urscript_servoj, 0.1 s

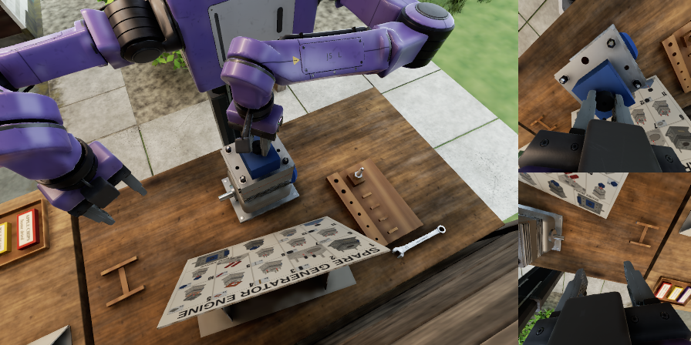R joints 149 87 51 120 -27 -135 59, 389 -383 1126, 0 0 -100, 42 -91 0, 60. L joints 91 2 99 99 -45 -122 -88, 353 -104 1067, 0 0 -100, 73 69 0, 29. Torso joints 798. Base. Camera 643 -215 1539, -43 16 -89, 42 91 -4
servoj([2.5959, 1.5196, 0.8957, 2.0879, -0.4798, -2.3493, 1.0246]) # right
rq_move(91) # right
servoj([1.5947, 0.0399, 1.7235, 1.7209, -0.7916, -2.1328, -1.5314]) # left
rq_move(178) # left
set_torso([0.798])
set_base([0.000, 0.000, 0.0000])

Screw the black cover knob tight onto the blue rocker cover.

servoj([2.6002, 1.5167, 0.8982, 2.0871, -0.4692, -2.3576, 1.0325]) # right
servoj([1.4781, 0.0195, 1.8208, 1.7270, -0.7825, -2.3109, -2.0371]) # left
rq_move(198) # left
set_torso([0.796])
